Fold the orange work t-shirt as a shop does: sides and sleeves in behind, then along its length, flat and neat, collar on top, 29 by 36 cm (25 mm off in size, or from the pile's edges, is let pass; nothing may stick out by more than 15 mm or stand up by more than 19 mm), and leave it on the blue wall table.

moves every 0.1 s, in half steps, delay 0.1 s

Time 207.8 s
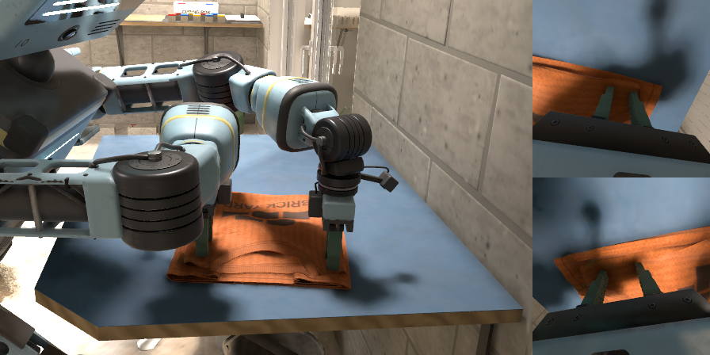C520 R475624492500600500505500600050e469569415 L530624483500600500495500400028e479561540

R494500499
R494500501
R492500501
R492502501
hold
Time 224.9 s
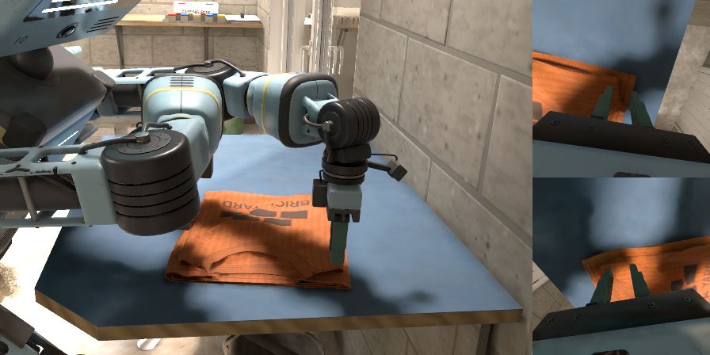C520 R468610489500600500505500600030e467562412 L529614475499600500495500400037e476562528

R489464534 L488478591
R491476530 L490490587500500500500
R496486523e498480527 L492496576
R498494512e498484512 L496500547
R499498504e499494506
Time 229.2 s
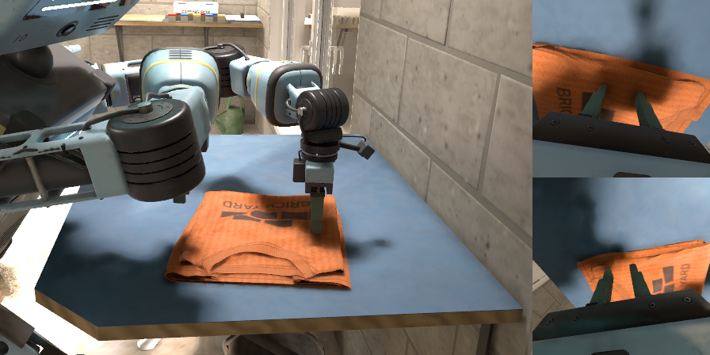C520 R465603497500600500505500600030e468556421 L524619512500600500494500400050e478561573

L513492567
L515500579
L515500581
L514504577
L514506573
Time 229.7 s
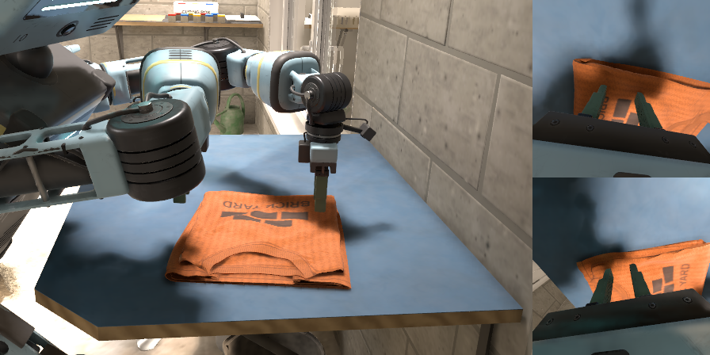C520 R465603498500600500505500600030e468556421 L528617529500600500495500400050e475560584

L509506545
L505502515
hold
hold
L500500500
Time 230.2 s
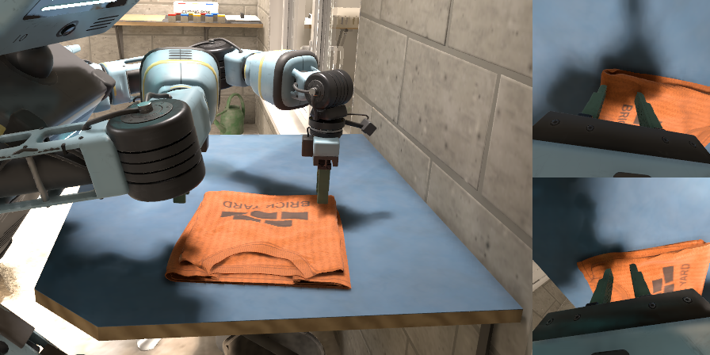C520 R465603497500600500505500600030e468556421 L530618539500600500494500400050e472561590

L500504500500498500500
L500510500
L500512500
L500512502
L498512502
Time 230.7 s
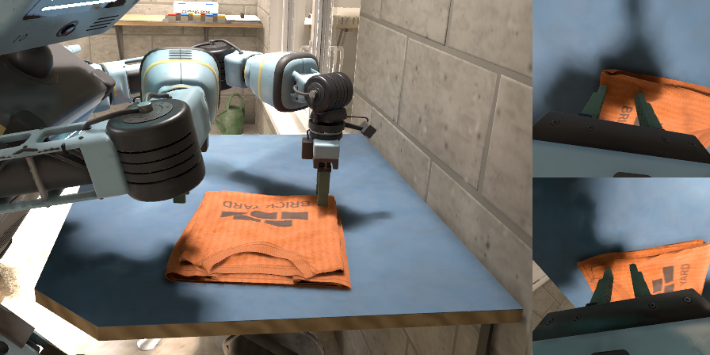C520 R465603497500600500505500600030e468556421 L530619539500600500495500400050e472562590

L498512502
L500512502
L500512502
L500512502
L500512502
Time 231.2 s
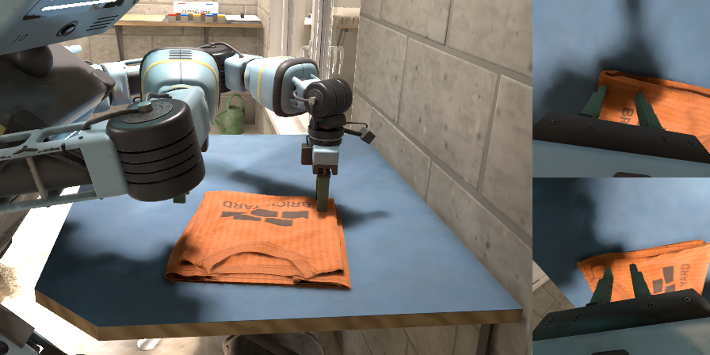C520 R465603497500600500505500600030e468556421 L530622540500600500495500400050e472564590

L500512500e502500498
L500512500e502500498
L500514500e502500498
L500500500
hold
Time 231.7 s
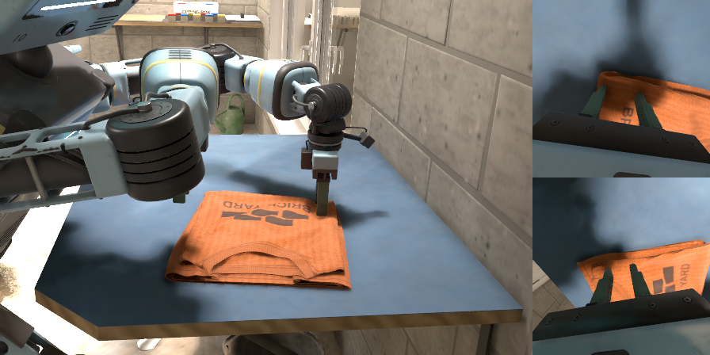C520 R465603497500600500505500600030e468556421 L530625540500600500495500400050e472564590

hold
hold
hold
hold
L500488500
L500474500
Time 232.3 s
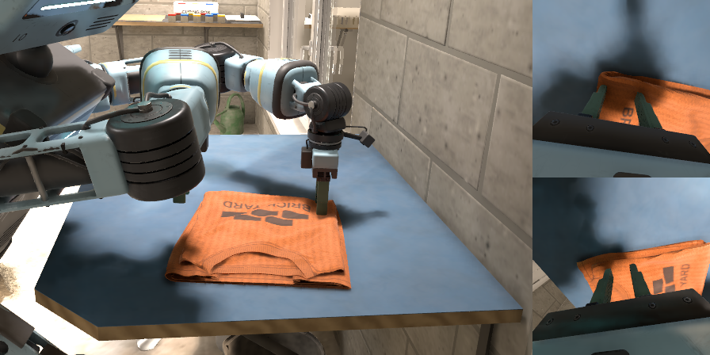C520 R465603497500600500505500600030e468556421 L529624540500600500495500400050e472563590

L496466501
L486466500
L467476499
L451492498
L443504499
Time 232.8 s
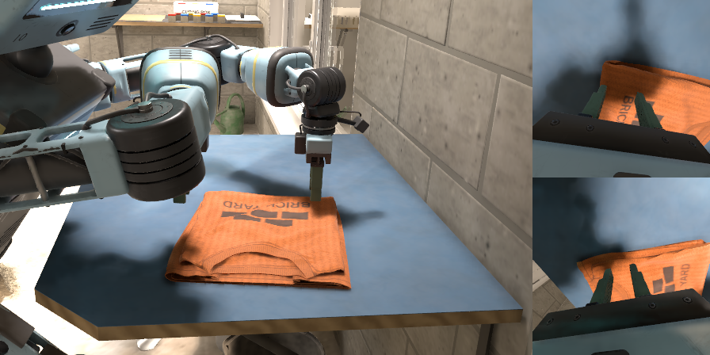C520 R465603497500600500505500600030e468556421 L525617540500600500495500400050e471560593

L447506498
L465504500
hold
hold
hold
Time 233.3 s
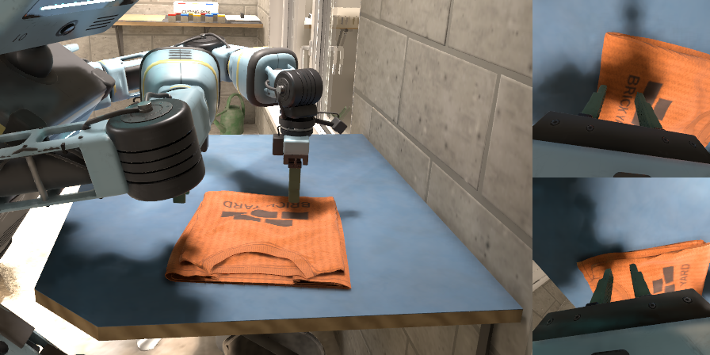C520 R465603497500600500505500600030e468556421 L515617539500600500495500400050e467560599

L500502500
L500506500
L502510500
L502512500
L500512500
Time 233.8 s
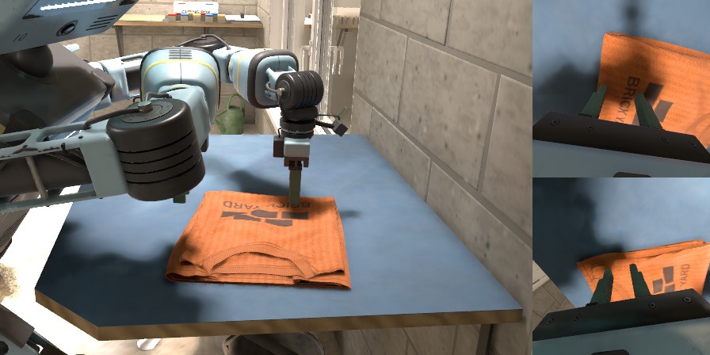C520 R465603497500600500505500600030e468556421 L516619539500600500495500400050e467561599

L498512502
L499512504
L501510504
L500510502502502500500
L500510502
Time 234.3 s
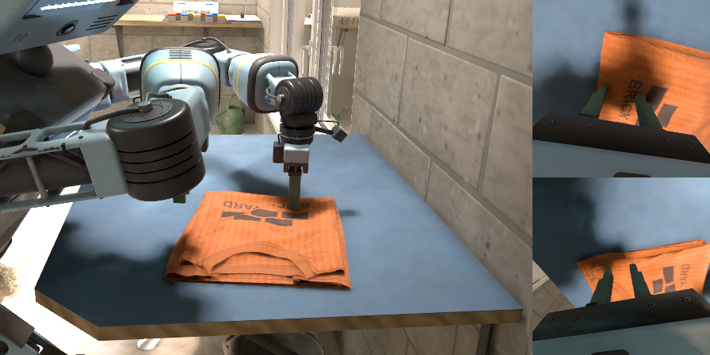C520 R465603498500600500505500600030e468556421 L516622540500600500495500400050e467562599

L500512502500500500500
L500512502
L500512502
L500512500
L500514500
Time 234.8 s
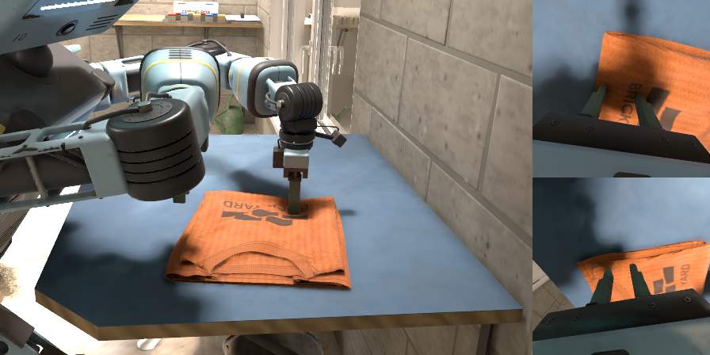C520 R465603497500600500505500600030e468556421 L516625540500600500495500400051e467563599

L500500500
hold
hold
hold
hold
hold
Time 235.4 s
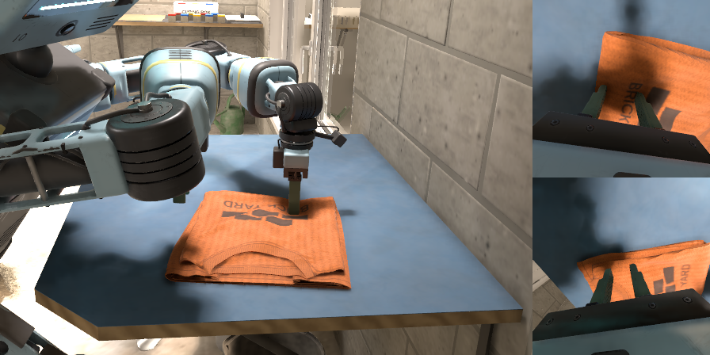C520 R465603497500600500505500600030e468556421 L516624540500600501495501400050e467564599

L500488500
L498474500
L494466499
L488466500
L469478499
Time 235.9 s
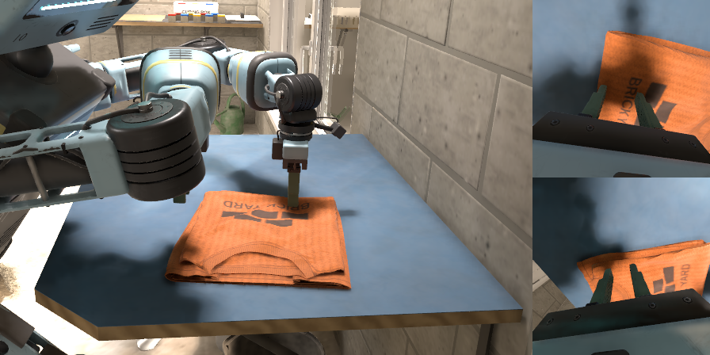C520 R465603497500600500505500600030e468556421 L515619540500600501495501400050e467562599

L451492498
L443502499
L447506498
L467506499
hold
